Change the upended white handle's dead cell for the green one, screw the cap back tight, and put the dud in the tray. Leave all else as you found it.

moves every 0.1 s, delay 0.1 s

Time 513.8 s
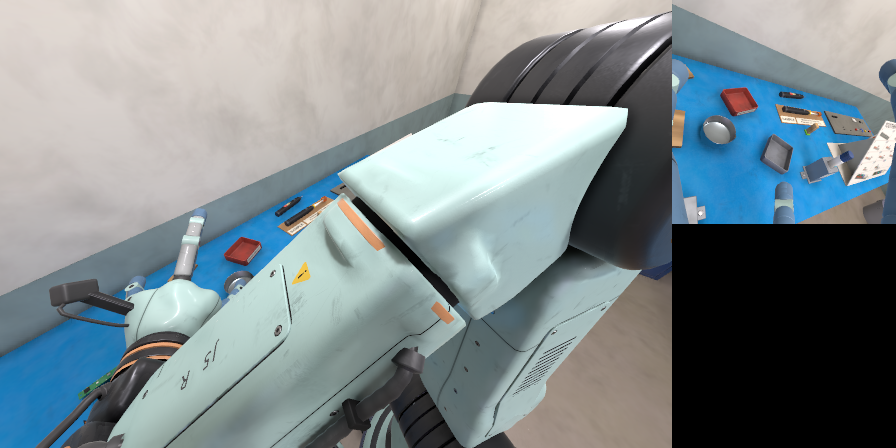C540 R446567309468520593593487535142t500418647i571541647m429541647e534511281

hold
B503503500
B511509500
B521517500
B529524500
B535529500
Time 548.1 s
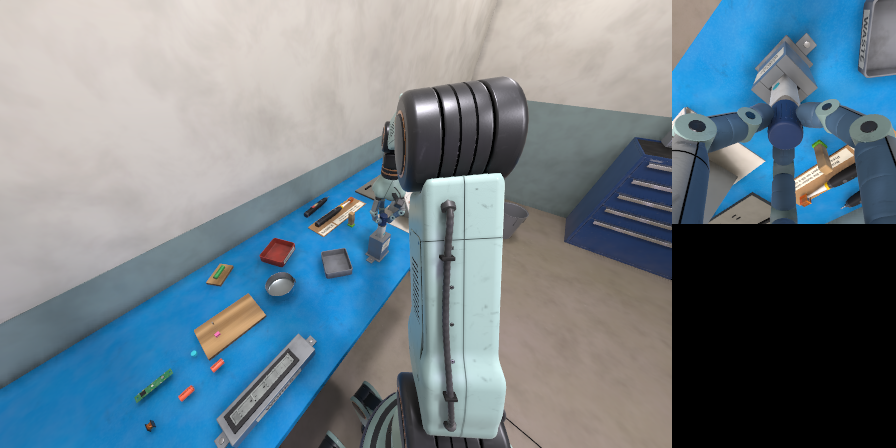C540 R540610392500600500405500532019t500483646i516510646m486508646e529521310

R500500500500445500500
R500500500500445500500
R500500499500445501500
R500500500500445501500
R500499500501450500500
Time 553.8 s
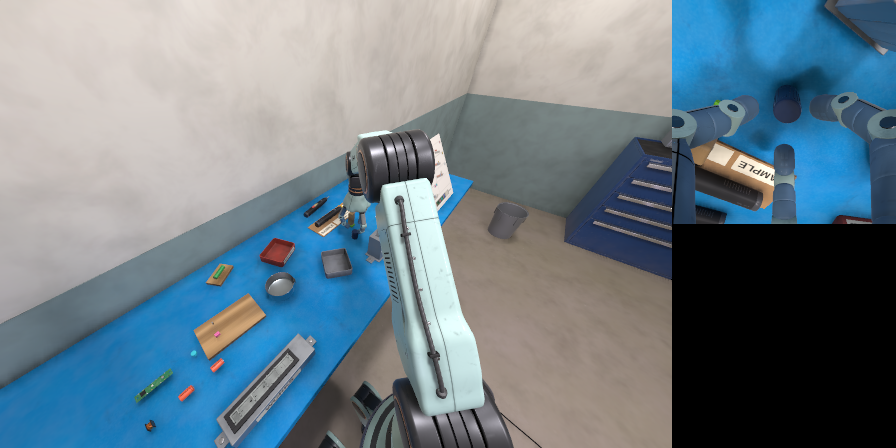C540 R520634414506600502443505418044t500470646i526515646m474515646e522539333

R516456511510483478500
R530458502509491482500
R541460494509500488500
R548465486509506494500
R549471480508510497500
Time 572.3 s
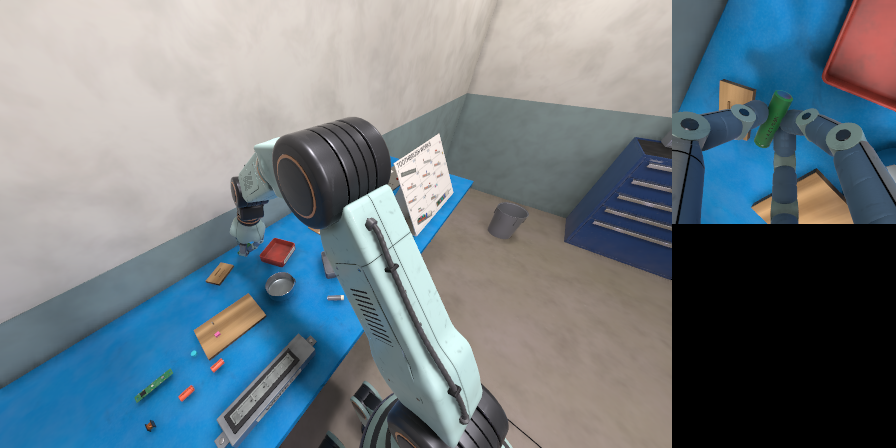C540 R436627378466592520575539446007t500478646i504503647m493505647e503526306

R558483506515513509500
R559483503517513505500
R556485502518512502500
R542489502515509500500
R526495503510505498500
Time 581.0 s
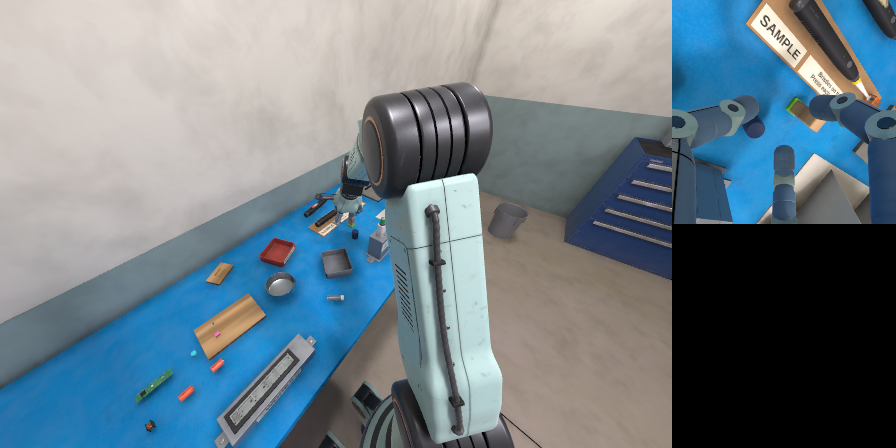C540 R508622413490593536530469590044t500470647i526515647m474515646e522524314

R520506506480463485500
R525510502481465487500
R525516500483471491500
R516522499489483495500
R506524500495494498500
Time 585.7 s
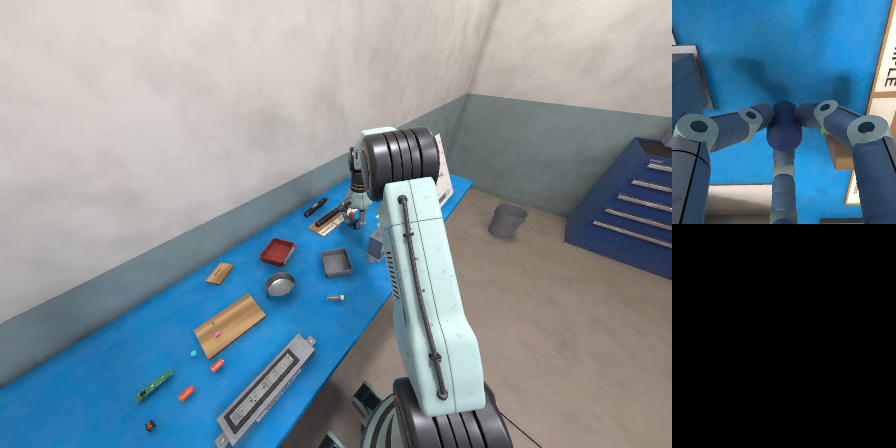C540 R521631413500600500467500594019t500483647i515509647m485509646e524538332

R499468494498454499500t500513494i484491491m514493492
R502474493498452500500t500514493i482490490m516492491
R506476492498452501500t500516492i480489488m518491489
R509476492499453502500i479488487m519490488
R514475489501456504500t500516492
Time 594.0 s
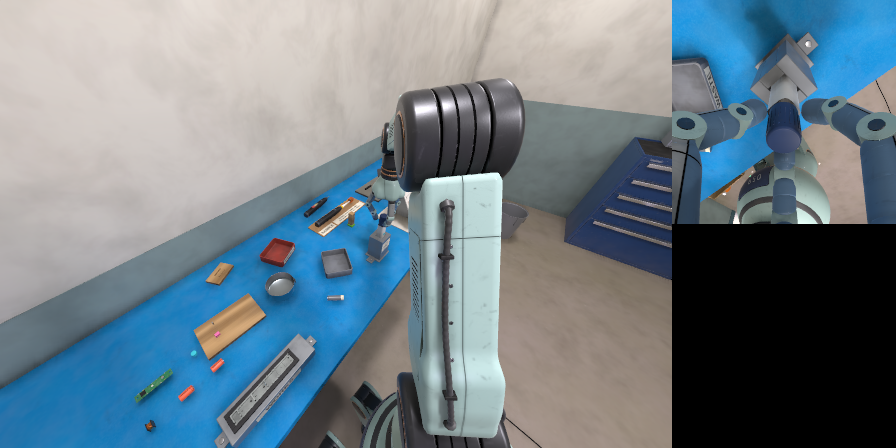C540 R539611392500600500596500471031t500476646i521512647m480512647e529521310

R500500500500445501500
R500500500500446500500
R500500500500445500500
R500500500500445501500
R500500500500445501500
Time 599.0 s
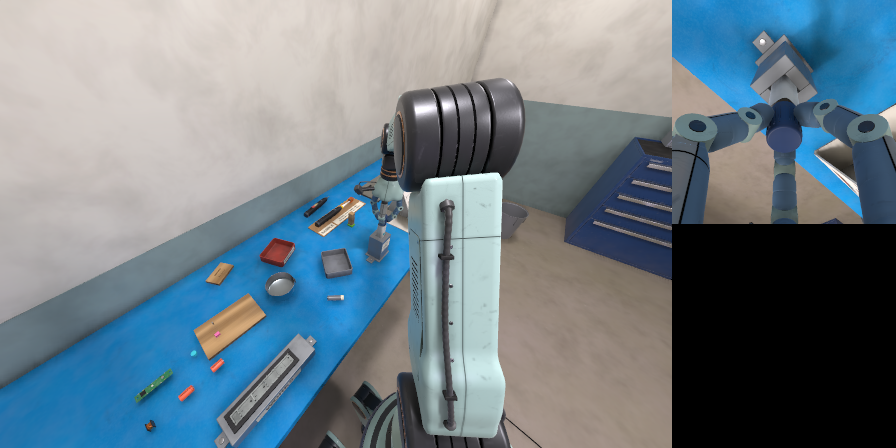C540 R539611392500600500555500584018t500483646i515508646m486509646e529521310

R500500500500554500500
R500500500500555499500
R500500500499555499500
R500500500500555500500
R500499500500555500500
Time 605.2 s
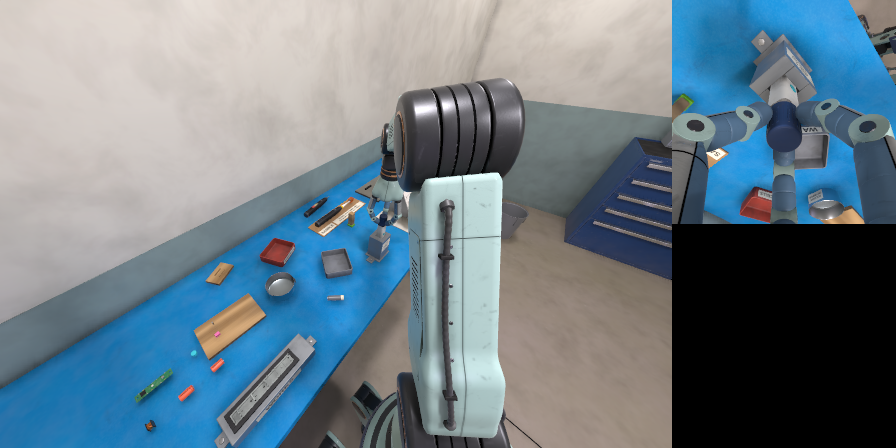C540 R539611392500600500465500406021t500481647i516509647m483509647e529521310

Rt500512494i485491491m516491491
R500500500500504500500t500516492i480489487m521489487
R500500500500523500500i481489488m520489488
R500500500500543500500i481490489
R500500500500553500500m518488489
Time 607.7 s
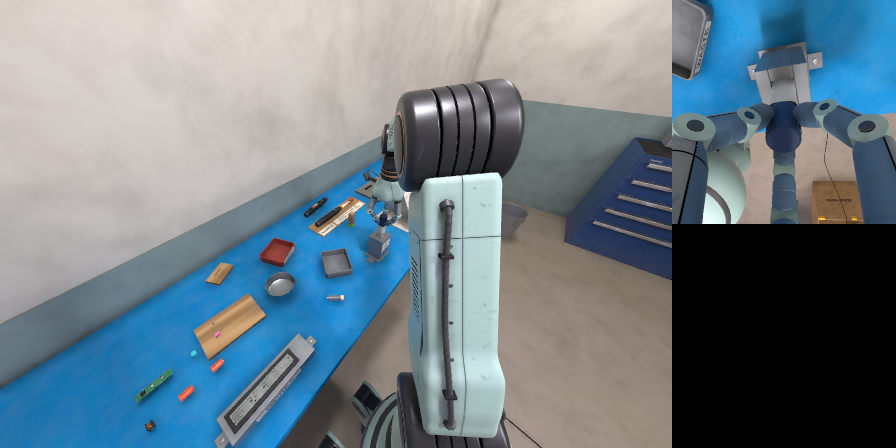C540 R539611392500600500600500495018t500482646i515508646m485508646e529521311

R500500500500555500500
R500500500500556500500
R500500500499554500500
R500500500499554499500
R500500500500552499500
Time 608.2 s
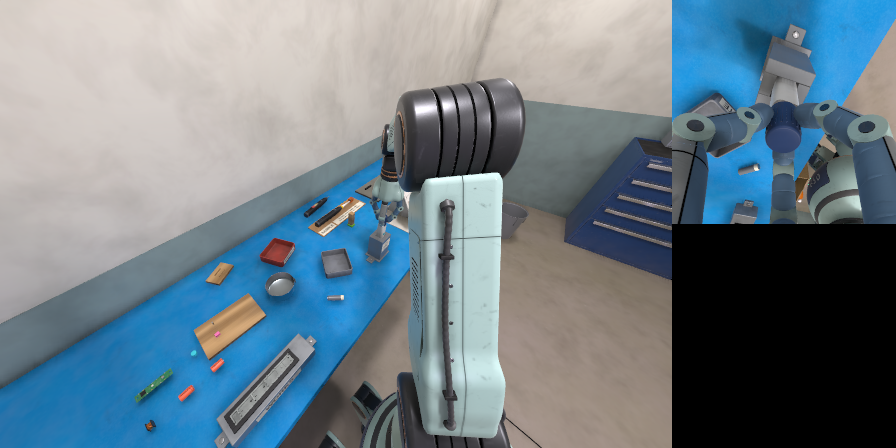C540 R539611392500600500556500417018t500482646i515508646m485508646e529521311

R500500500500532500500
R500500500500511500500
hold
hold
Rt500511495i486492493m514491492
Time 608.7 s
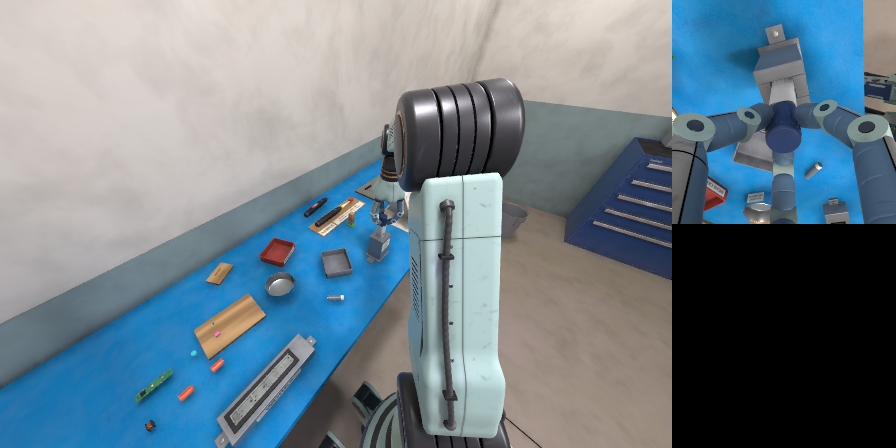C540 R539612392500600500510500400018t500482646i515509646m485508646e529521310

Rt500504499i495497498m505497498
Rt500499500i501501500m499500500
Rt500497500i502502500m497501500
Rt500496500i503502500m497502500
R500500500
Rt500499500i502501500m497502500
Rt500499500i502501500
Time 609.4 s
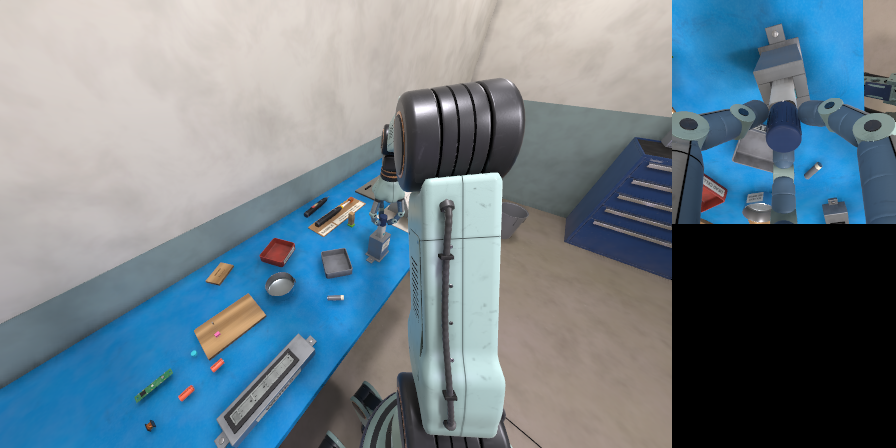C540 R539611392500600500510500400028t500478646i518511646m481511647e529521310

R500500500500497500500i502501500
R500500500500478500500t500499500
R500500500500457500500t500499500
R500500500500449501500
R500500500500447501500
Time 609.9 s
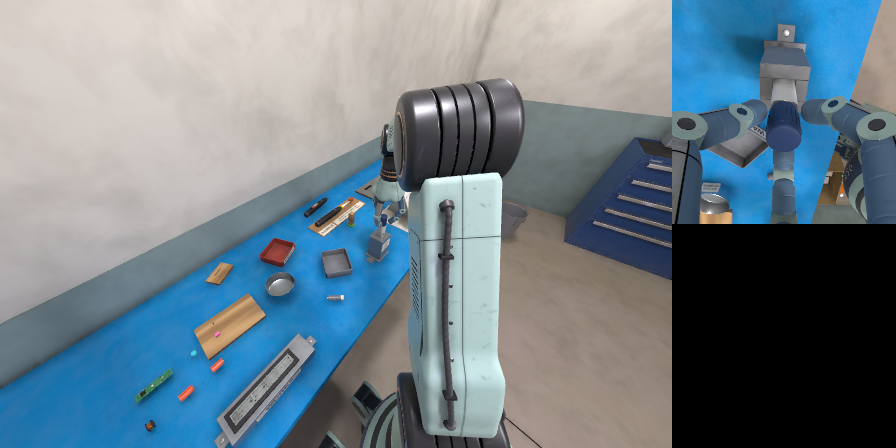C540 R539611392500600500551500414031t500477646i520512646m479512647e529521311

R500500500501447500500
R500500500501447500500
R500500500500446501500
R500500500500446501500
R500500500500447500500
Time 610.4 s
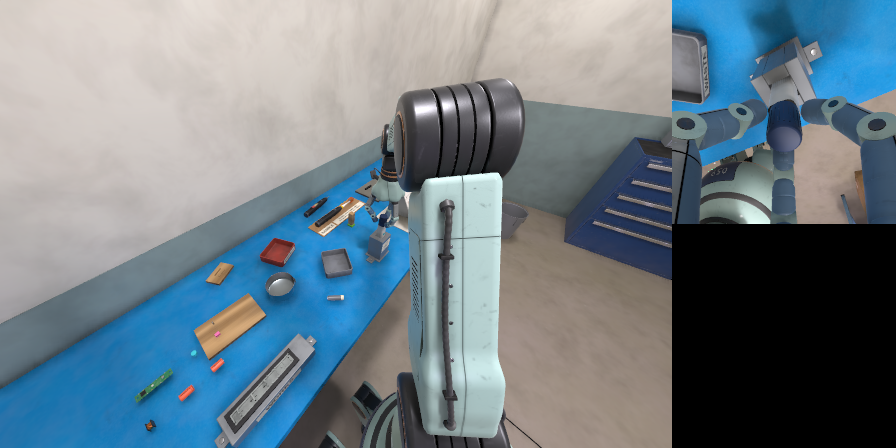C540 R539611392500600500600500507031t500476646i520512646m479512647e529521310

R500500500500447500500
R500500500500448501500
R500500500500447501500
R500500500501447500500
R500500500501446500500
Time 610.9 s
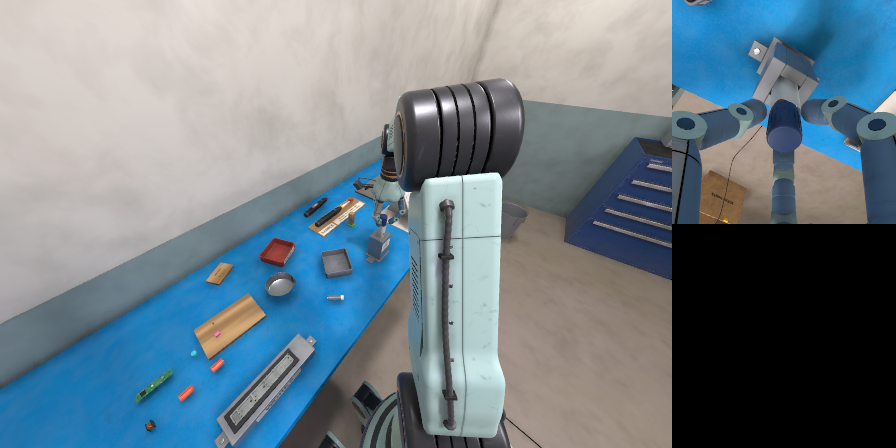C540 R539611392500600500547500588031t500476646i520512646m479512647e529521310

R500500500500447500500
R500500500500447501500
R500500500500447501500
R500500500500447500500
R500500500500446500500
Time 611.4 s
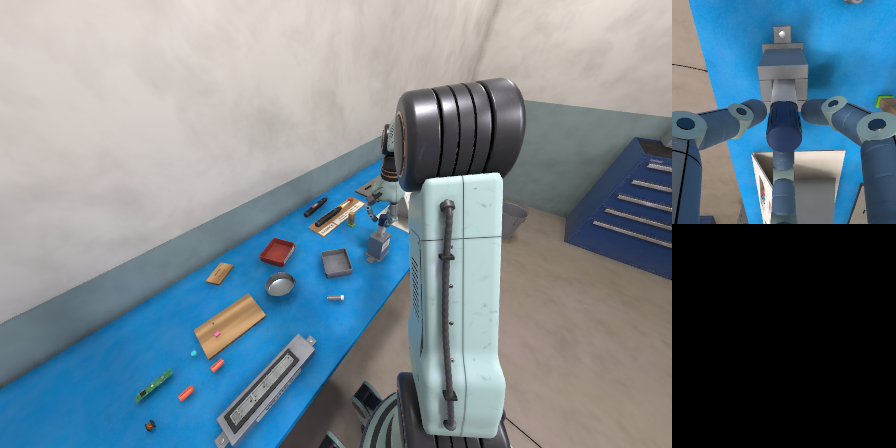C540 R539611392500600500460500592031t500476646i520512646m479512647e529521310

R500500500500446500500
R500500500501447500500
R500500500501451501500
R500500500500469500500
R500500500500490500500
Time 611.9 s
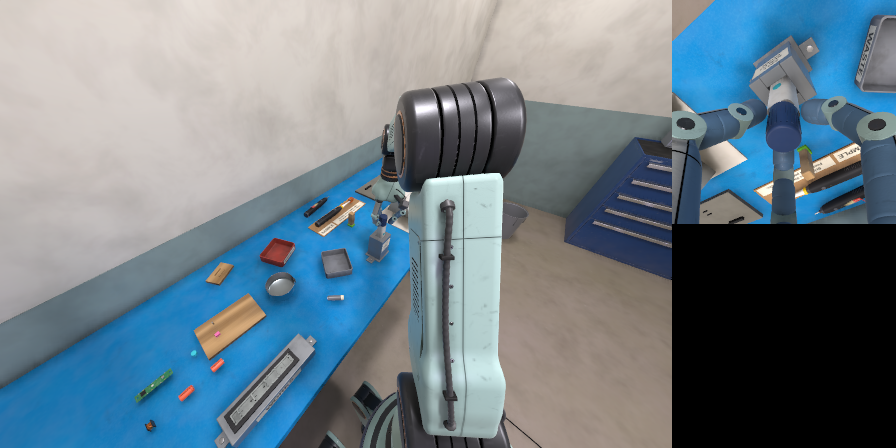C540 R539611392500600500402500520031t500476646i520512646m479512647e529521310

hold
R500500500500500500500
Rt500504500i496498500m504498500
hold
Rt500504500i496498500m504498500
Rt500504500i496498500m505498500
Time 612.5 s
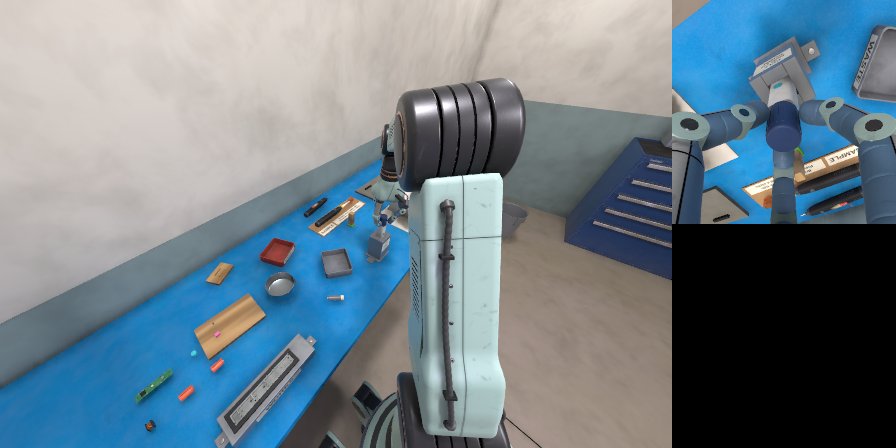C540 R539611392500600500401500516024t500480646i517510646m482510647e529521310

Rt500504500i496497500m505498500
Rt500502499i496497498m504498498
Rt500508496i488493493m511493493
Rt500514492i481489488m518489488
R500500500500504500500t500515492i481489488m519489488
R500499500500523500500
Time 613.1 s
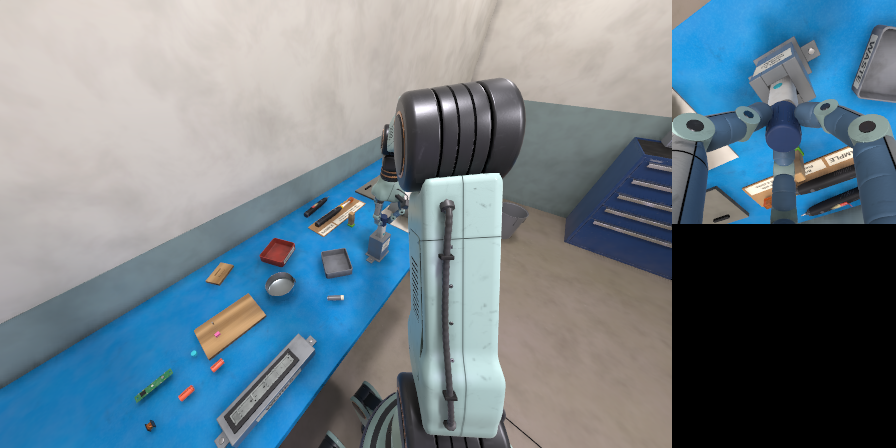C540 R539612392500600500401500517019t500482646i515509646m485509646e529521310

R500499500500543500500
R500499500499551499500
R500500500499554499500
R500500500500554500500
R500500500500554500500
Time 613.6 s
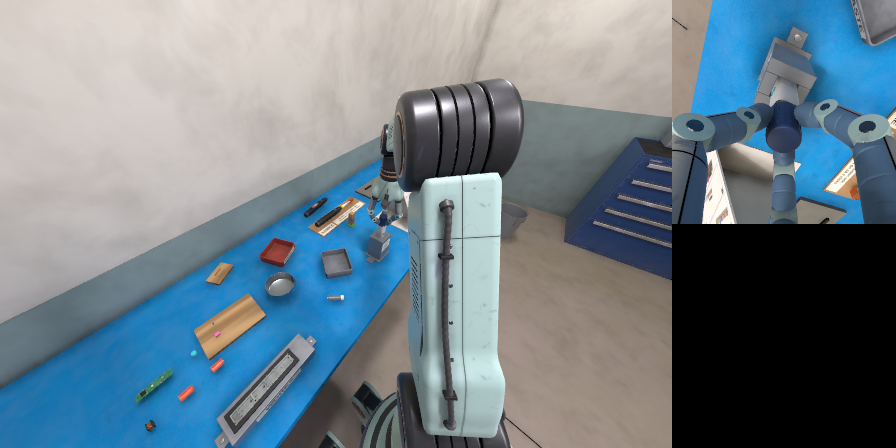C540 R539612392500600500438501579019t500482646i515509646m485509646e529521311

R500500500500554500500
R500500500500554500500
R500500500500554500500i480492489m516486489
R500500500499553500500i478495489m514485490
R500499500499553500500i477497489m512483491
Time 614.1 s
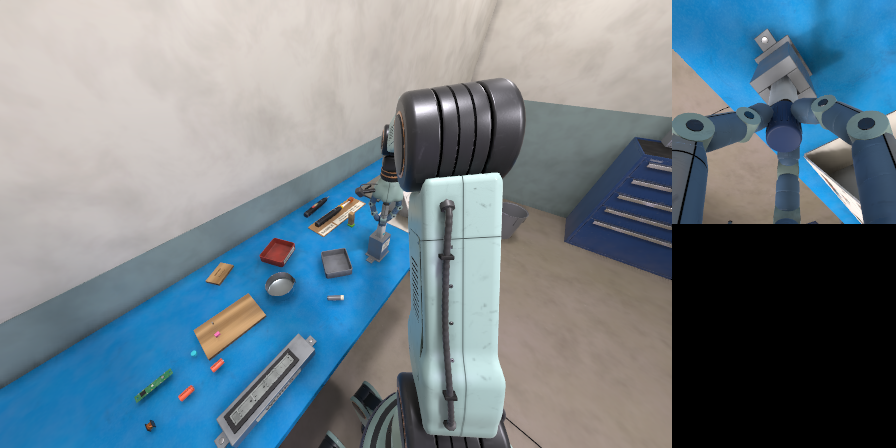C540 R539612392500600500544500590019t500482645i518504646m489512645e529521311

R499499501500550499500
R500500501500532499500i476500489m509480491
Ri478504490m509476489
Ri478506491m508474489
Ri477508491m507473488
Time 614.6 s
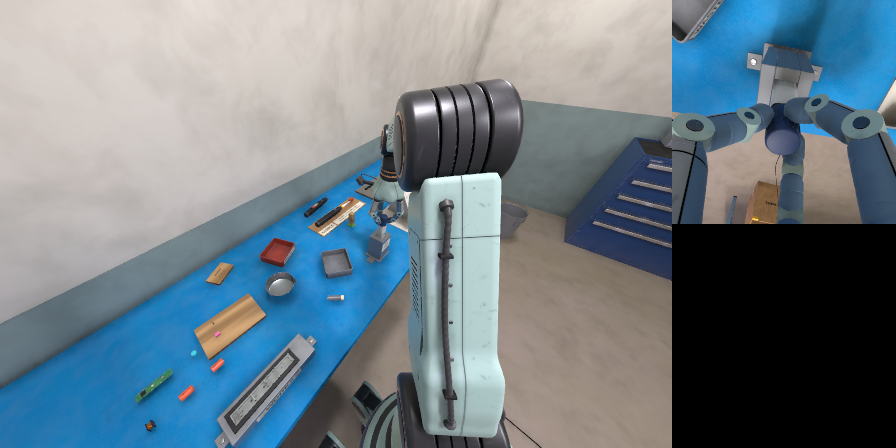C540 R539612392500600500586500551018t500483645i516500644m490515645e529521311

R501499499500504500500
R501499499500520500500t501514493i477509491
R501500499500534500500
R501499499500526500500
R500499498500510500500t501515493i482508493
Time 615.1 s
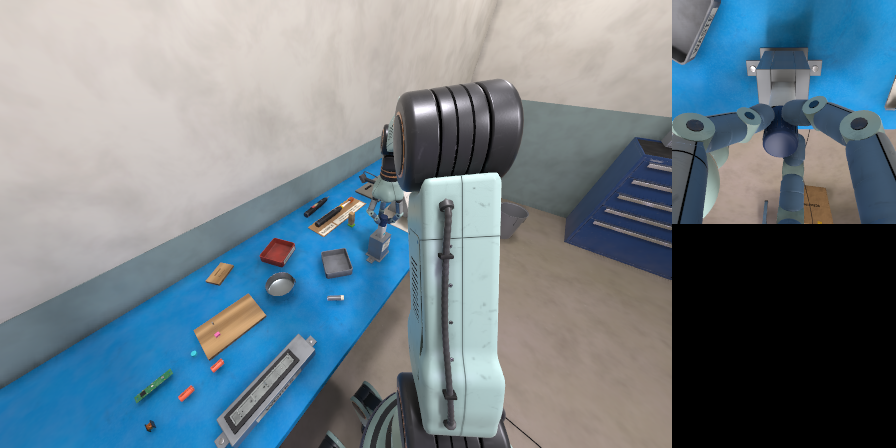C540 R539612392500600500596500527016t500482645i512502644m490515645e529521311

hold
hold
hold
hold
hold
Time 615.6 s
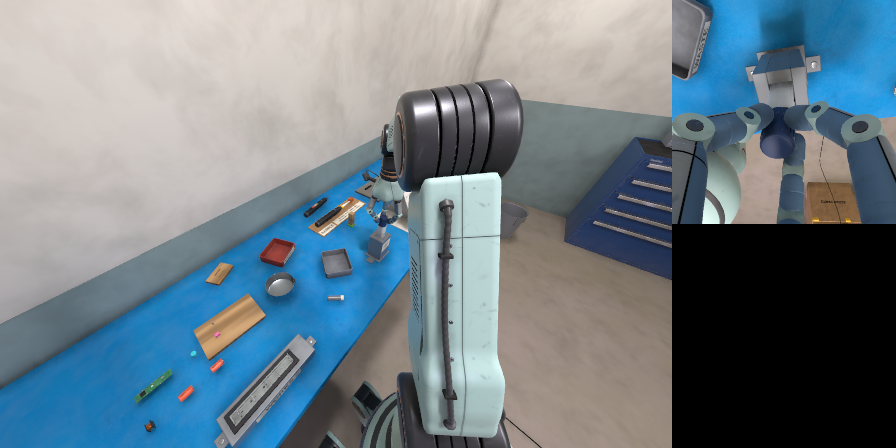C540 R539612392500600500598500519015t500482645i511503643m490515645e529521311

hold
Rt501516492i487503494m507473489
Rt501510495i494499497m506484494
Rt500502499i502497500m500497499
Rt500499500i506496502m498501501
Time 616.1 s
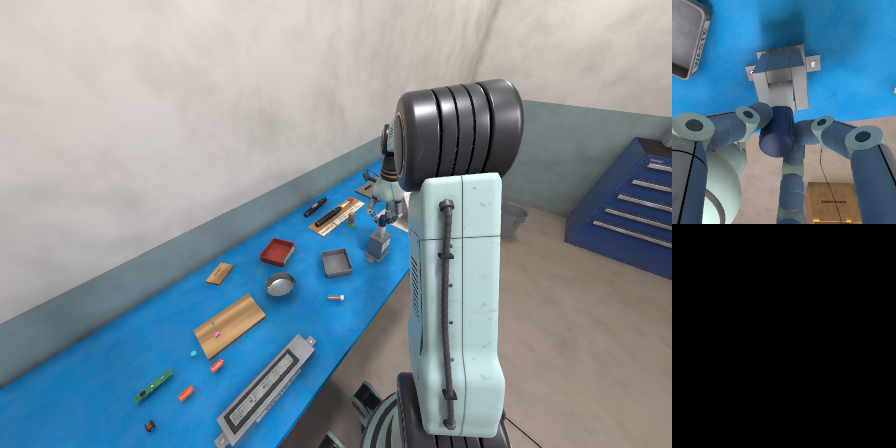C540 R539612392500600500598500519017t500481646i503514642m491515644e529521311

Rt500497500i506500501m495502500
Rt500495500i509501501m492501501
Rt500494500i512502502m490499501
Rt500497500i514499502m492497501
Ri508499502m494497501
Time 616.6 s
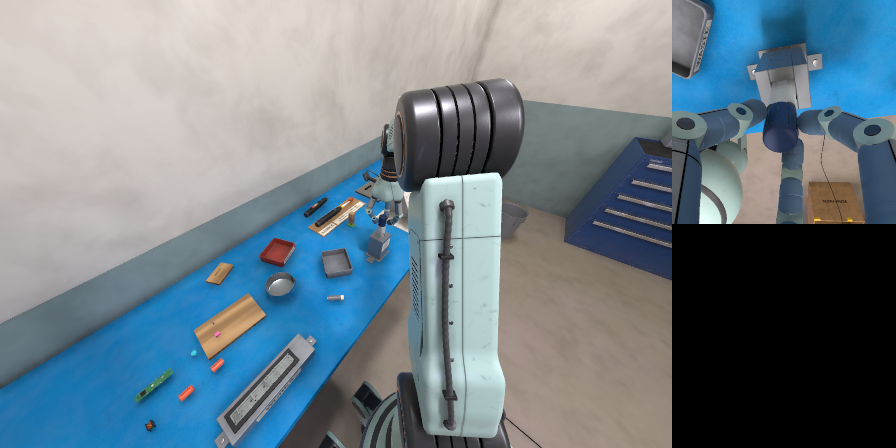C540 R539611392500600500598500518029t500475646i514514644m484517645e529521311

Rm497498501
hold
Rm499499500
hold
hold
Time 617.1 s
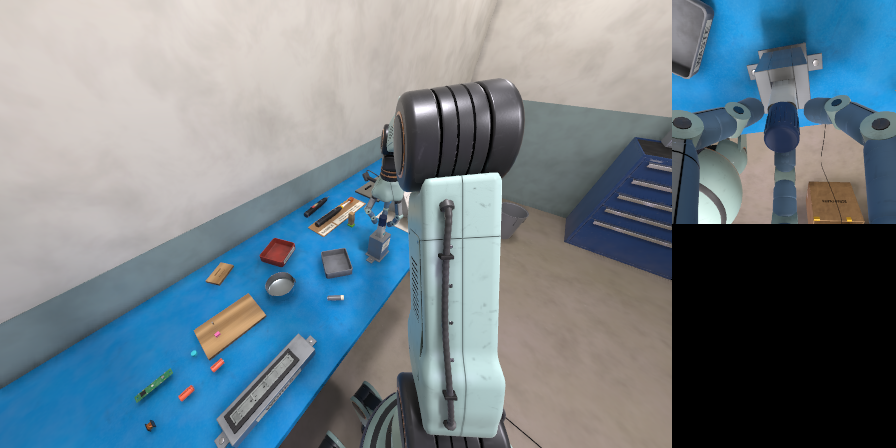C540 R539612392500600500598500518035t500474646i522513646m478513646e529521311

R500484500
R498469498500498500500
R485472489503486499500
R470486479506473498500
R463505471508464496500
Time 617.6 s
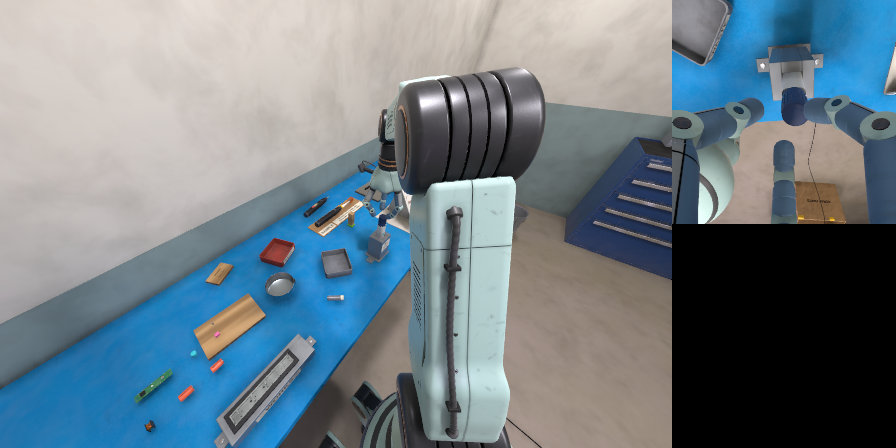C540 R535602389501600503595498532035t500474646i522513646m478513646e528519305

R463521464508460495500
R466528458506457495500
R471528455504456494500
R473524453499460495500
R473521453494466497500
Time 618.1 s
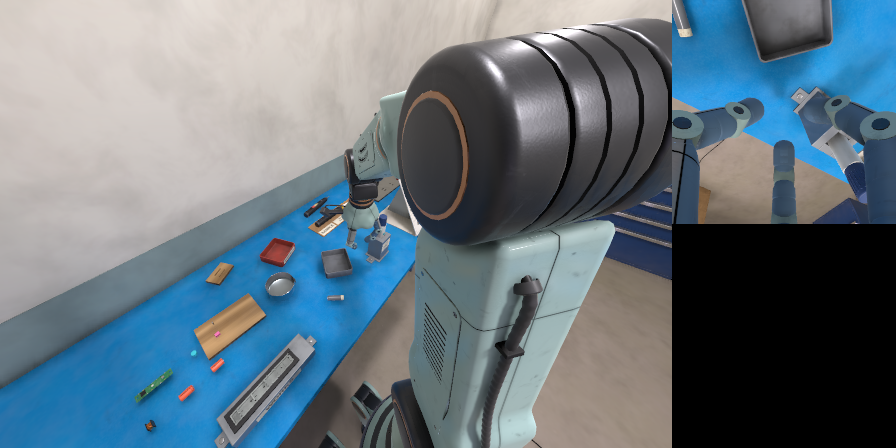C540 R515615365503599516536484592035t500474646i522513646m478513646e525512281

R475519457491472499500
R478519462490477500500
R482523470491483501500
R487527478493489501500
R493527488495494501500
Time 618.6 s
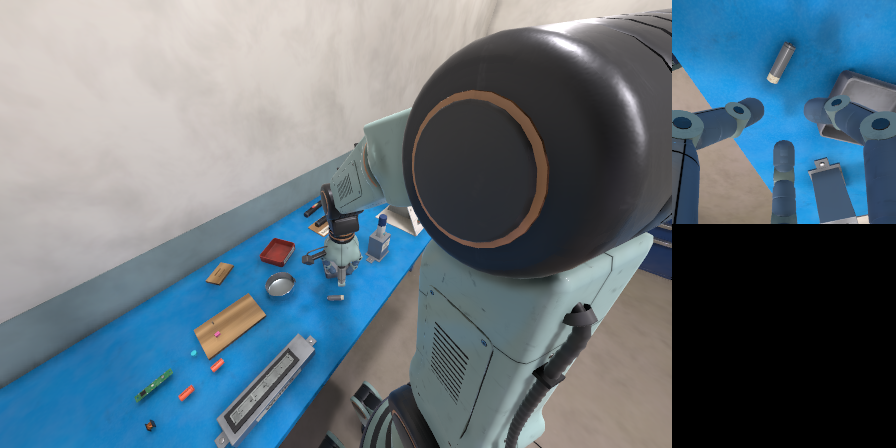C540 R504626347501600503499497600035t500474646i522513646m478513646e526511279

R497525495
R500515500
hold
R500500500
hold
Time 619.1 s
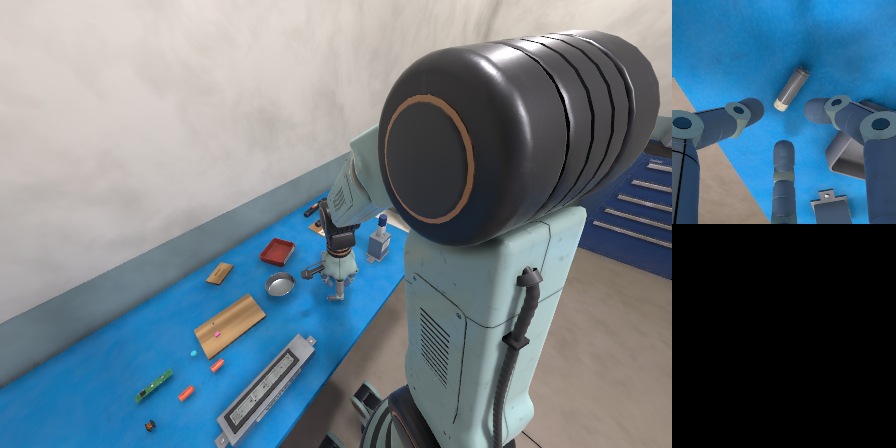C540 R503635345500600500495500600035t500474646i522513646m478513646e523513285

hold
R497503502
R494507503500501500500
R493515504500502500500
R494522504
R497522503
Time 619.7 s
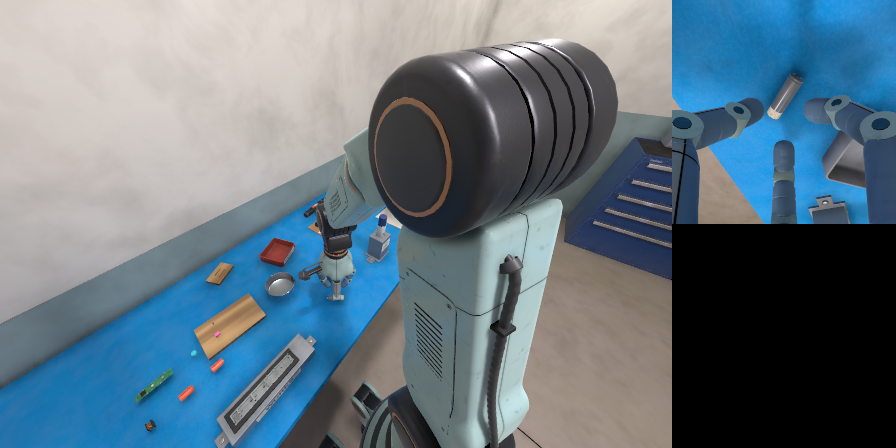C540 R501638346500600500497500600035t500474646i522513646m478513646e521514289

R499518501
R500514499
R500510499
R501506500
R501504500
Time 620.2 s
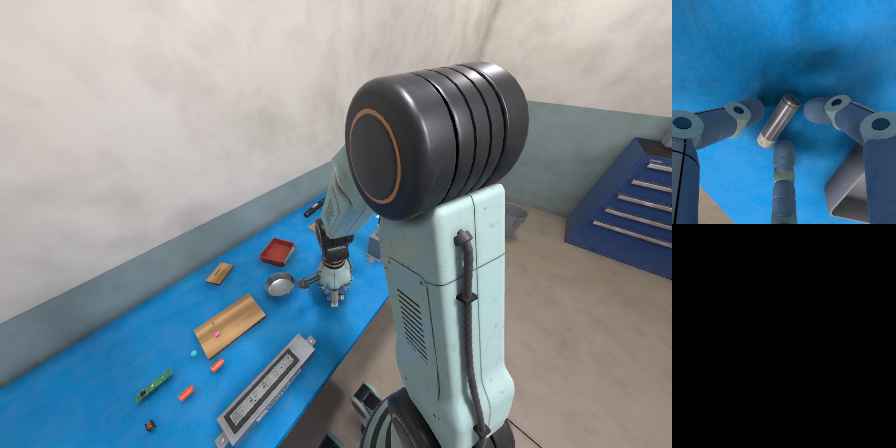C540 R500647346500600500497500600035t500474646i522513646m478513646e518517296

R500502500
hold
Rm500500501
hold
Rt500504501i497498501m503498501
Rt500504500m504498500
Rt500505500i496497500m504498500
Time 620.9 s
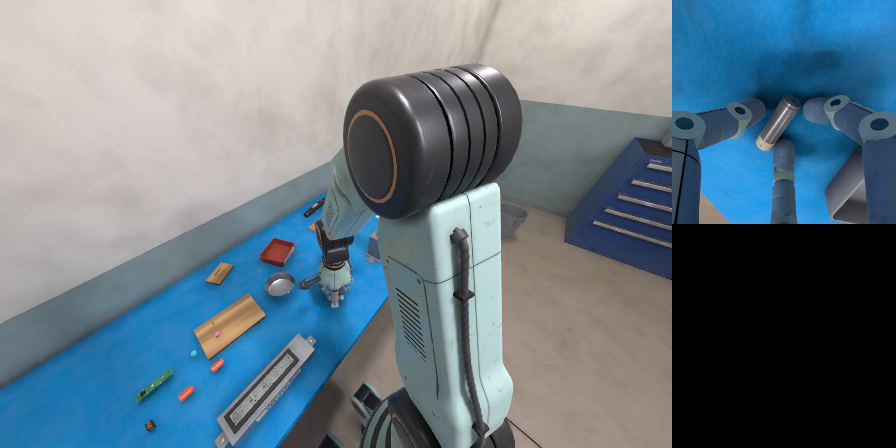C540 R500648347500600500497500600032t500476647i521512647m479512647e517517297

Rt500505500i495497500m505497500
Rt500505500i495497500m504498500
Rt500505500i495497500m504498500
Rt500501500i495497500m505497500
Ri495497500m500499500
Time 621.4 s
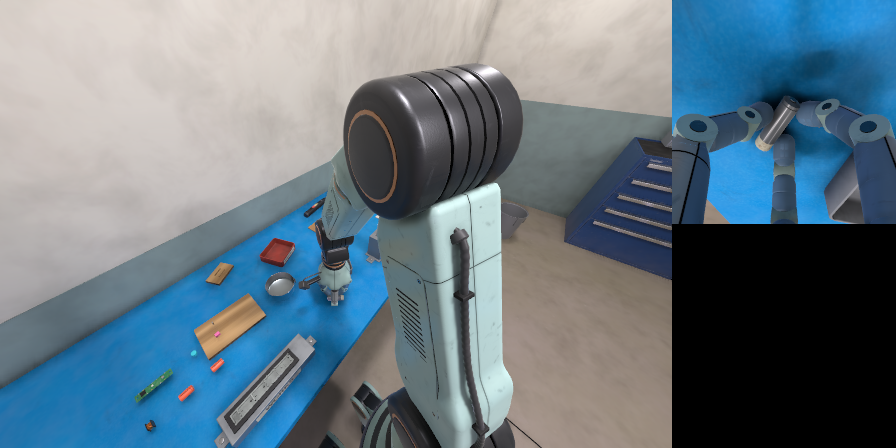C540 R500648347500600500497500600020t500482647i516510647m484509647e517517296

Rt500500499i495496499
Ri494496499
Rt500505498i497497498m505497498
Rt500509497i493495496m510494496
Rt500513495i489493493m514491493
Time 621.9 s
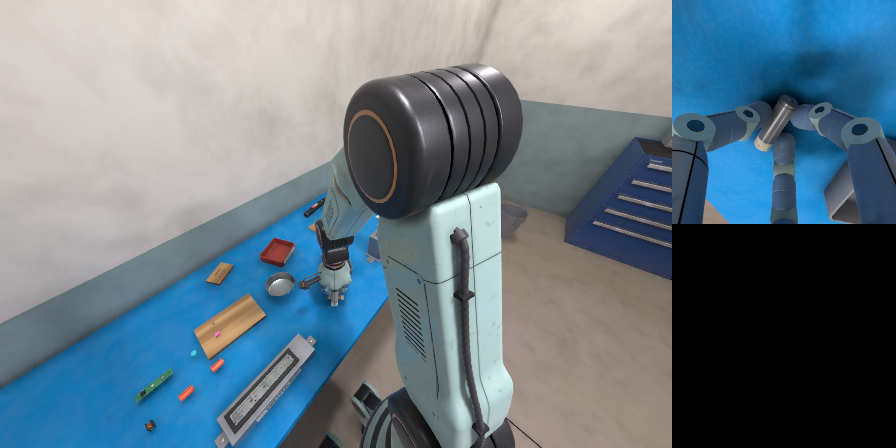C540 R500648347500600500497500600017t500481647i512508647m486509646e517517296

Rt500513494i489492493
R500500501t500512495i490492493m509492494
R500497501m507493495
R500493500
R500487500
